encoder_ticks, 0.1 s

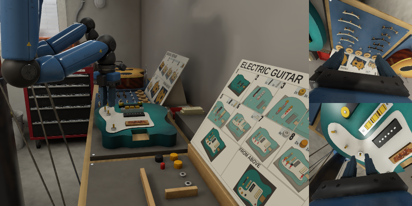R joints -32 -15 122 0 -107 167, 298 -77 977, -1 0 -100, 72 -70 0, 27. L joints 21 -21 140 8 -98 -18, 352 286 1065, 37 0 -93, 0 100 0, 94. Torso joints 839. Base. Camera 151 -1036 1260, 32 90 -28, 94 -33 1
1678,1883,3432,2049,825,3946,27,2283,1812,3638,2137,928,1840,94,839,0,0,2048

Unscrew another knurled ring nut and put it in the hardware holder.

1678,1881,3424,2049,835,3945,27,2283,1812,3639,2137,928,1840,94,839,0,0,2048
